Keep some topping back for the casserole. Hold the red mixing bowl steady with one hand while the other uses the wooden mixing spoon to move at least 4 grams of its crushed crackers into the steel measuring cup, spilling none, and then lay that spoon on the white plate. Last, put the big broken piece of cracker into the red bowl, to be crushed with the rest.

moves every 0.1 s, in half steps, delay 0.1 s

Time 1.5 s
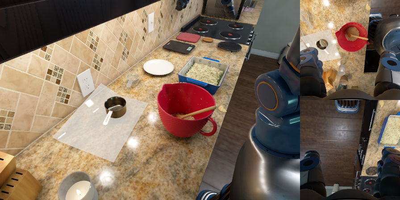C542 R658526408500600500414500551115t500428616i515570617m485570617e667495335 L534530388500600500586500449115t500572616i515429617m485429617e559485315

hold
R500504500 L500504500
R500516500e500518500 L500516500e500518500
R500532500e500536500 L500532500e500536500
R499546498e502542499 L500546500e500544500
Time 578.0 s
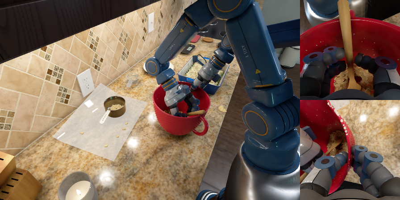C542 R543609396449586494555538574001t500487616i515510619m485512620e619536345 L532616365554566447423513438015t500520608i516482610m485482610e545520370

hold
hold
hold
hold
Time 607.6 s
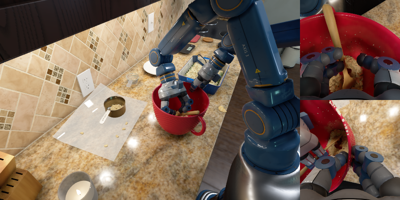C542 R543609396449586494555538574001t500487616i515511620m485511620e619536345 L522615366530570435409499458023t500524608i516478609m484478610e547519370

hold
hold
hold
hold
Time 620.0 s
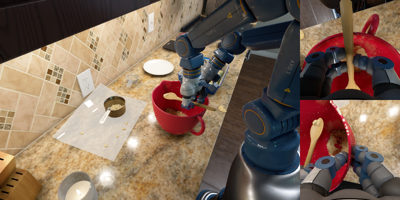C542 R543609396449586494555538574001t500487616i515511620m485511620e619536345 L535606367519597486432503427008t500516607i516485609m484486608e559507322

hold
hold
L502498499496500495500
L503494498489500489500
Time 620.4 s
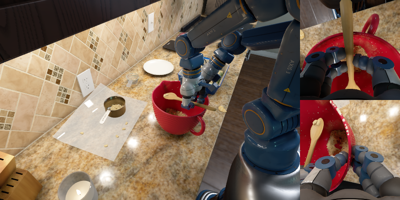C542 R543609396449586494555538574001t500487616i515511620m485511620e619536345 L535606367519597486432503427008t500516607i516485609m484486608e559507323

L503492498482498481500
L503492498480498478500
L503492498476498476500
L505492496475498474500
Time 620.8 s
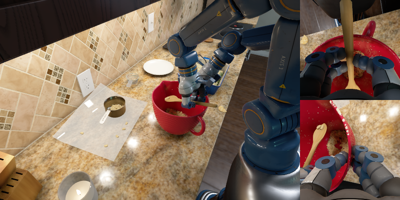C542 R543609396449586494555538574001t500487616i515511620m485511620e619536345 L536604367531592475433503426008t500516607i516485609m484486608e555507331

L505496496476498473500
L503500498478498474500
L503504498478498474500
L503508498476498473500
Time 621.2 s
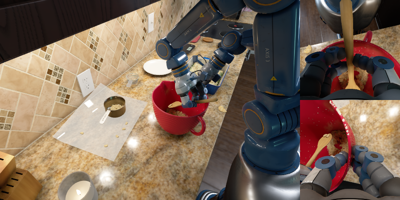C542 R543609396449586494555538574001t500487616i515511620m485511620e619536345 L537603366549578460435502424008t500516607i516485609m484486608e551509347

L502510496478498474500
L502512496480498478500
L502510496484498482500
L500506497489498489500
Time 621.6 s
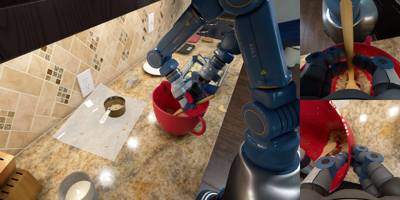C542 R543609396449586494555538574001t500487616i515511620m485511620e619536345 L537606365563559449436502423008t500516607i516485609m484486608e547516364

hold
L500500500499500498500
hold
hold
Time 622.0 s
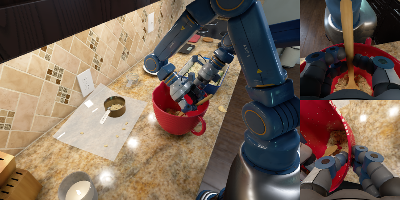C542 R543609396449586494555538574001t500487616i515511620m485511620e619536345 L537606365566553447437501422008t500516607i516485609m484486608e546519369

L502512496495500494500
L505524494489500489500
Rt500506496m501497499 L505526496491500492500
L503520498499500498500i499508495
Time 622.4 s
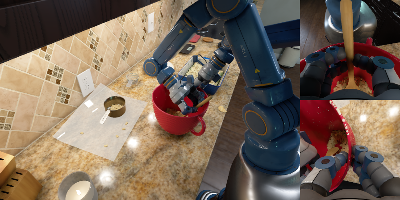C542 R543609396449586494555538574001t500487616i515511620m485511620e619536345 L538609364569547445437501422008t500516607i516485609m484486608e544523374

L499516498507500509500
L492516503515500519500
L487516510519500521500
L485516514518500519500
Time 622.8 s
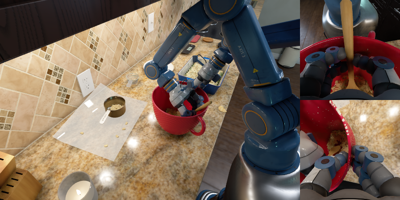C542 R543609396449586494555538574001t500487616i515511620m485511621e619536345 L537613365566554447437501422008t500516607i515485609m484486608e544523374

L483516514514500517500
L481514515512500516500
L481512515511500514500
L484508515510500513500
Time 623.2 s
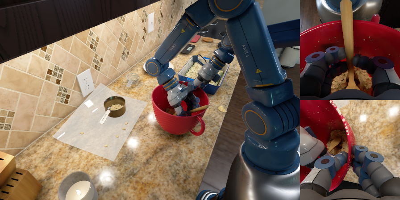C542 R543609396449586494555538574001t500487616i515511620m485511621e619536345 L534617368558568454437501422008t500516607i515485609m484486608e545520370

L486500511511500514500
L491490507515500516500
L496484501516500518500
L499482498515500519500
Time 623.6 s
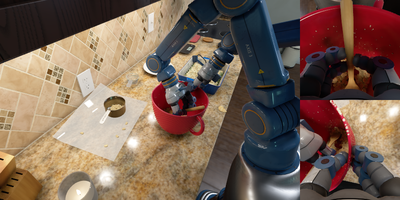C542 R543609396449586494555538574001t500487616i515511620m485511620e619536345 L531617370550577461437501423008t500516607i515486609m484486608e547517365

L499482498515500519500
L498480501515500516500
L500480500515500516500
L502480499515500519500
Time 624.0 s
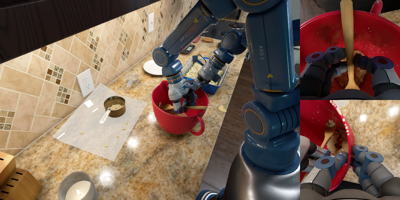C542 R543609396449586494555538574001t500487616i515511620m485511620e619536345 L530613370538587471437502423008t500516607i515486609m484486608e550510350

L503480498515500519500
L505482496514500517500
L513482490512500516500
L521482484510502513500
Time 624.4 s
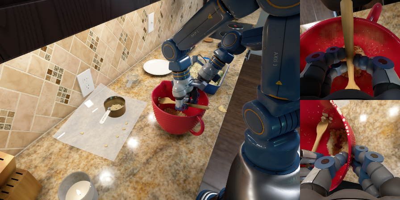C542 R543609396449586494555538574001t500487616i515511620m485511620e619536345 L531609369526595481437502423008t500516607i515486609m484486608e554507334

L522484483506500508500
L516488488505500506500
L508494494
hold
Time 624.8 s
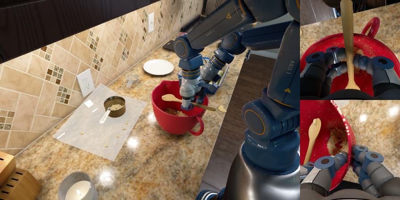C542 R543609396449586494555538574001t500487616i515511620m485511620e619536345 L535606366518597486436501423008t500516607i515486609m484486608e559507322

hold
hold
hold
L500496500495500494500
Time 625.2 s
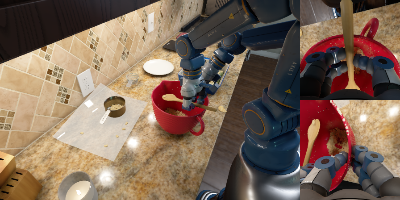C542 R543609396449586494555538574001t500487616i515511620m485511620e619536345 L535605366518597487436501423008t500516607i515486609m484486608e559507321

L503494500487500487500
L503494500482502481500
L502494499477502477500
L503492498476502476500
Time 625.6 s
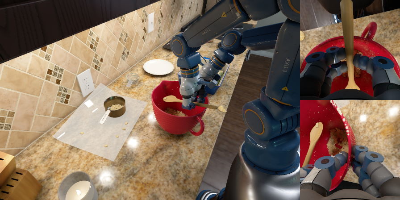C542 R543609396449586494555538574001t500487616i515511620m485511620e619536345 L535605366526594479436501424008t500516607i515486609m484486608e557507327

Rm499497498 L503492498475502474500
L503496498475502474500
L503500498475504474500
L502504499475504474500
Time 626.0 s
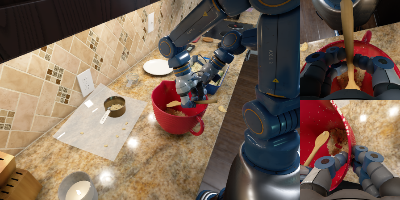C542 R543609396449586494555538574001t500487616i515511620m485511620e619536345 L536603365543582461434499425008t500516607i515486609m484486608e552509343

L503508500475504474500
L503512500476504476500
L500514500477504477500
L500510500482502484500
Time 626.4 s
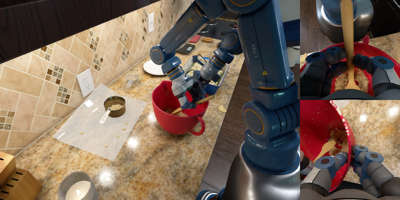C542 R543609396449586494555538574001t500487616i515511620m485511620e619536345 L536605365556563446432498427008t500516607i515486609m484486608e548515362

L500506500487502490500
L502502499494502495500i501507495m500507496
hold
hold
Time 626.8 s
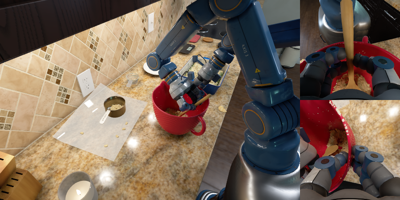C542 R543609396449586494555538574001t500487616i515511620m485512620e619536345 L536607366560551439430497428008t500516607i516486609m484486608e546520372

L500500500
L500502500502498499500
L502512499499490493500
L505522496499482488500
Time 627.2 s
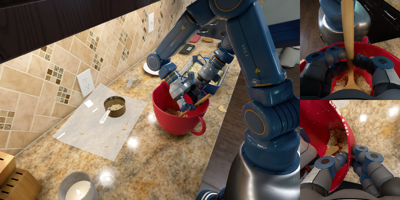C542 R543609396449586494555538574001t500487616i515511620m485512620e619536345 L537607366561551439430497428008t500516607i516486608m485485609e546520372

L505522496498486491500
L502518496502496499500
L500518500510500510500
L495518504518500519500
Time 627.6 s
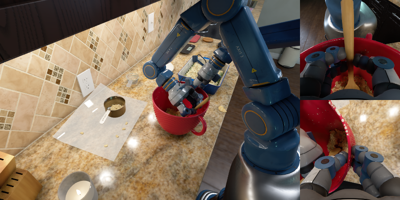C542 R543609396449586494555538574001t500487616i515511620m485512620e619536345 L537612365569547445437501422008t500516607i516486608m485485609e543525376

L491518507519500521500
L487518513518500519500
L484516515515500516500
L482514516512500516500
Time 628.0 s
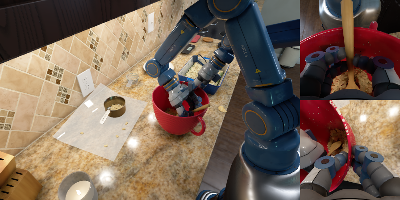C542 R543609396449586494555538574001t500487616i515511620m485512620e619536345 L535616366561563452437502423008t500516607i516486608m485486609e545520371

L482510516511500514500
L484506515511500511500
L489496511511500511500
L492488506514500515500
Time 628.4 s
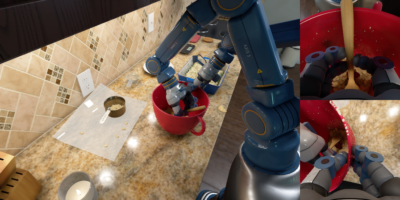C542 R543609396449586494555538574001t500487616i515511620m485512620e619536345 L532618370554573458437502423008t500516607i516486608m485486609e546519368

L495484504516500518500
L498484501516500518500
L499482498516500518500
L500480500516500518500
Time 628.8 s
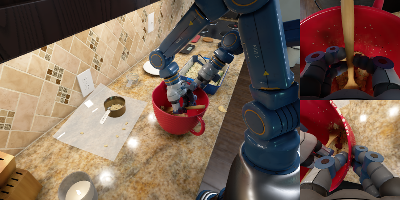C542 R543609396449586494555538574001t500487616i515511620m485512620e619536345 L531615371544584467436503423008t500516607i516486608m485485609e549513357

Rm501497499 L500480500514500517500i499507496m500508494
L502482499514500517500
L502482499516500518500
L505482496516500518500
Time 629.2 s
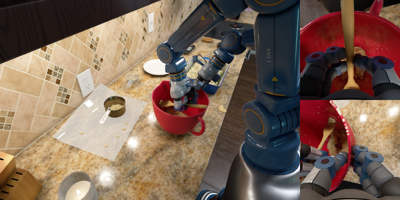C542 R543609396449586494555538574001t500487616i515511620m485512620e619536345 L531611371532592477436503423008t500516607i516486608m485486609e552508342

L513482487513500513500
L522482480510500510500
L522484483506500508500
L516486488505500506500
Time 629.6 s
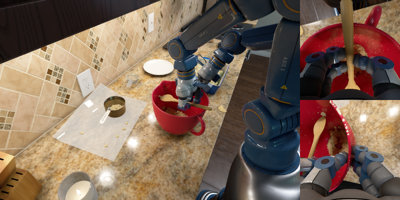C542 R543609396449586494555538574001t500487616i515511620m485511620e619536345 L533607368522597487435505424008t500516607i516486608m485486608e557507326

L508494494
hold
L500500500
hold
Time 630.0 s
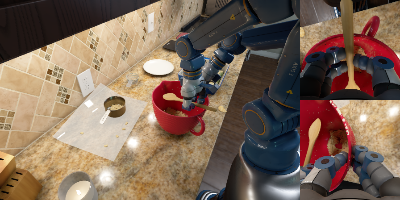C542 R543609396449586494555538574001t500487616i515511620m485511620e619536345 L535606366519598489435504424008t500516607i516486609m485486608e560507320

hold
L500498500
L501496502495498494500
L504494502490494487500
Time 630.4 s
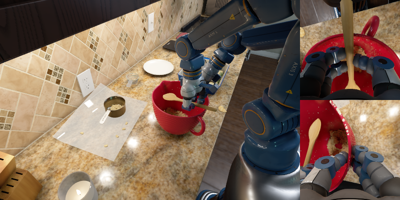C542 R543609396449586494555538574001t500487616i515511620m485511620e619536345 L535605366519598489435504424008t500516607i516486608m485486608e560507320

L506494501485492481500
L507492502480492475500
L507490502479490473500
L507490502479488473500
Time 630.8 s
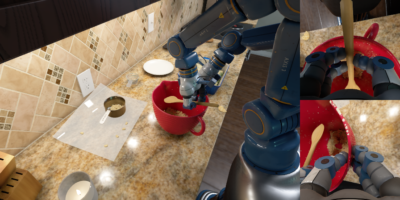C542 R543609396449586494555538574001t500487616i515511620m485511620e619536345 L536604367533592480440505420008t500516607i516486609m485486608e556507329

L508490501478490472500
L506492501478490472500
L504498502481488472500
L503502500482488471500
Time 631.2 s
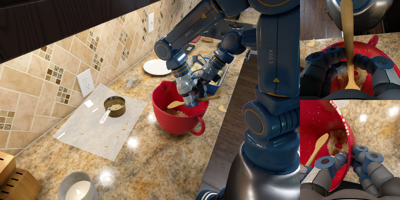C542 R543609396449586494555538574001t500487616i515511620m485511620e619536345 L538602367554579469448503415008t500516607i516486609m485486608e552509344

L500506497482488471500
Rm500496498 L498508497482486471500
L497510500485486471500
L497510500488488474500
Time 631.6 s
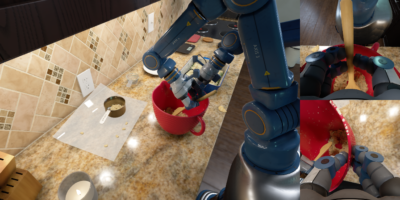C542 R543609396449586494555538574001t500487616i515511620m485511620e619536345 L538603367573560466457501410008t500516607i516486609m485486608e547515361

L499508498490490480500
L500506497492494486500
hold
L500500500499498498500
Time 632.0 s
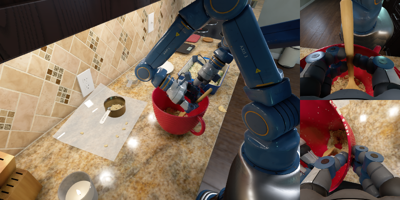C542 R543609396449586494555538574001t500487616i515511620m485511620e619536345 L537605367583545468464500407008t500516607i516486609m485486608e542523372

hold
L500500500500500500500
L500502500
L500512497498502494500
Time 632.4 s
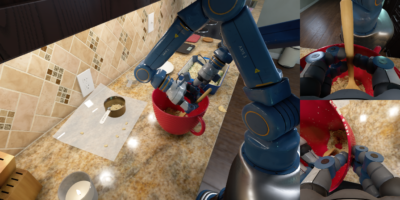C542 R543609396449586494555538574001t500487616i515511620m485511620e619536345 L537605367584544468465500406008t500516607i516486609m485486608e542524373

L502520496496500488500
L502522499497500490500
L502520499500500497500
L493516498505500509500
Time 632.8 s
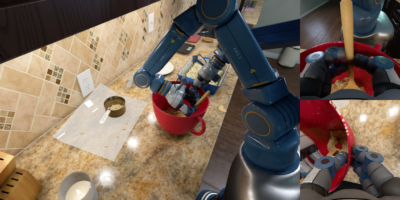C542 R543609396449586494555538574001t500487616i515511620m485511620e619536345 L537609366587538467464500407008t500516607i516485609m485486608e539529378

L486512498508500519500
L487514500510500525500
L491518502511500530500
L493520508512500531500
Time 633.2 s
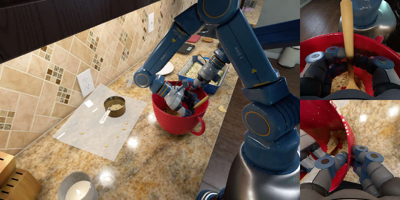C542 R543609396449586494555538574001t500487616i515511620m485511620e619536345 L535612366581550469464501407008t500516607i516485609m485486608e540526375

L493520511512500529500
L489518516508500524500
L485514519508500519500
L484504515506502518500
